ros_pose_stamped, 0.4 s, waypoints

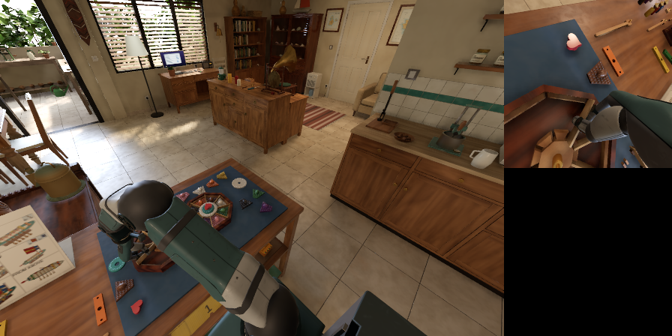R 599 152 908, 19 -56 -80, -9 81 -59, 0, tips 38 50 119, 21 47 121, 5 40 64. Base. Camera 2 113 1650, 57 -55 -61, -70 -72 0
pose: {position: {x: 0.5992, y: 0.1525, z: 0.9080}, orientation: {x: -0.071, y: 0.947, z: -0.304, w: 0.077}}
gripper: {position: 0.0000}
thumb: {thumb_x: 0.0379, thumb_y: 0.0500, thumb_z: 0.1186}
index: {index_x: 0.0207, index_y: 0.0466, index_z: 0.1207}
middle: {middle_x: 0.0054, middle_y: 0.0400, middle_z: 0.0640}
base: {forward: 0.0000, left: 0.0000, turn_left: 0.000}

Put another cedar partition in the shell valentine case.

pose: {position: {x: 0.5991, y: 0.1532, z: 0.9064}, orientation: {x: -0.072, y: 0.947, z: -0.304, w: 0.078}}
thumb: {thumb_x: 0.0351, thumb_y: 0.0529, thumb_z: 0.1180}
index: {index_x: 0.0207, index_y: 0.0450, index_z: 0.1194}
middle: {middle_x: 0.0054, middle_y: 0.0401, middle_z: 0.0640}
